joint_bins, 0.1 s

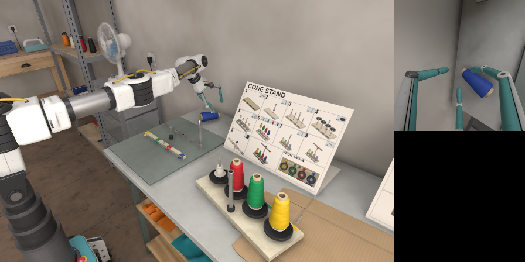R joints 94 8 -87 27 -110 61 48, 921 -101 80, 54 -7 -84, -76 39 -52, 65, tips 0 -39 199, 34 19 200, -34 19 200. Torso joints 285. Base. Camera 73 -961 630, 55 67 -50, 75 -66 -6

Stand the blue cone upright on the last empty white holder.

127 128 129 127 128 126 129 94 128 128 128 128 128 128 128 128 128 128 128 128 128
